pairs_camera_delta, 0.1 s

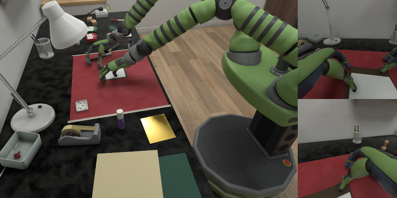R -295 -195 1226, -28 93 22, -93 -32 19, 57, tips 16 4 146, 23 76 144, 6 76 144. L -197 -115 1131, -38 45 81, 79 -29 54, 55, tips 17 -6 146, 23 -76 144, 6 -76 144. Camera 661, 0 -76 -65

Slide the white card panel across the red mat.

R: position x=+1 y=+8 z=+4 rotation rx=+0.4 ry=-0.1 rz=+0.3 grip=-1 thumb thumb_x=-4 thumb_y=+1 thumb_z=+0 index index_x=+0 index_y=+0 index_z=+0 middle middle_x=+0 middle_y=+1 middle_z=+0 | L: position x=+17 y=+21 z=-20 rotation rx=-0.6 ry=+0.0 rz=+0.0 grip=+1 thumb thumb_x=-4 thumb_y=+2 thumb_z=-1 index index_x=+0 index_y=+0 index_z=+0 middle middle_x=+0 middle_y=+0 middle_z=+0
